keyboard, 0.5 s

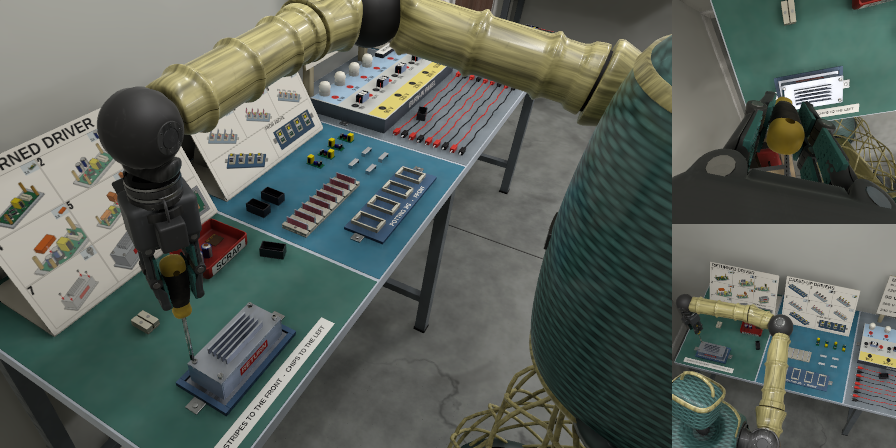R -201 505 499, 0 100 -1, 84 0 53, 31. Base. Camera 726, 2 62 78, 100 -3 0

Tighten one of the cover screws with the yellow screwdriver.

> a1 f1 q55 x5
